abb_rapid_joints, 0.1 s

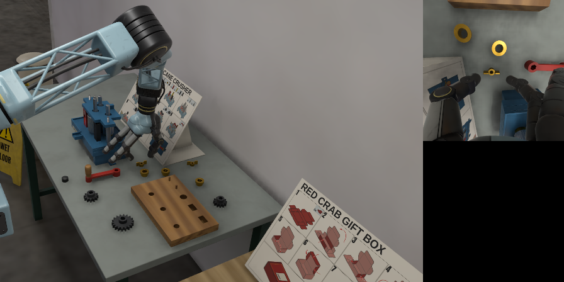R joints -4 70 41 83 -50 51 -116, 697 374 52, -9 0 -100, -99 5 9, 54, tips 0 -40 176, 30 122 160, 0 38 178, -30 125 157. Torso joints 597. Base. Camera 86 -879 973, 51 69 -52, 83 -54 10
MoveAbsJ [-3.9,70.3,41.4,83.2,-49.8,51.0,-116.2], vmax, fine, tool0;
g_MoveTo 54.2;
Set_thumb [0.0,-39.7,175.8];
Set_index [30.3,121.9,159.5];
Set_middle [0.0,37.8,177.8];
Set_ring [-30.3,124.6,156.9];
Set_torso [596.7];
Set_base [0.0,0.0,0.0];

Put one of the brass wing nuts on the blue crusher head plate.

MoveAbsJ [-3.9,70.5,41.3,83.2,-49.9,50.8,-116.2], vmax, fine, tool0;
g_MoveTo 55.0;
Set_thumb [0.0,-40.2,175.8];
Set_index [30.3,125.7,155.7];
Set_middle [0.0,38.2,177.8];
Set_ring [-30.3,124.5,157.5];
Set_base [0.1,0.0,0.0];
